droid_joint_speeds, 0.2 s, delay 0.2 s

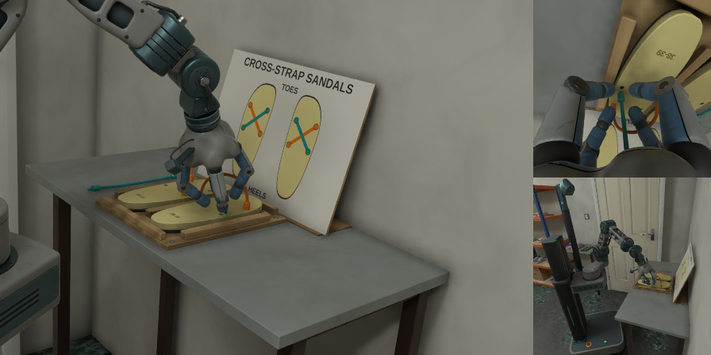R joints -53 108 26 103 -19 32 -75, 504 -201 72, 39 -9 -91, 79 54 29, 36, tips 0 -27 157, 27 0 157, 0 27 157, -27 0 157. Torso joints 530. Base. Camera -614 -606 490, 92 26 -30, 30 -95 10

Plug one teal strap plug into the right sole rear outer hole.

[0.02, -0.03, 0.01, -0.03, 0.00, 0.01, 0.01, 0.79, 0.000, 0.012, 0.000, -0.013, 0.000, 0.000, 0.000, -0.015, 0.003, 0.016, 0.000, 0.002, 0.000, 0.000, 0.000, 0.00]
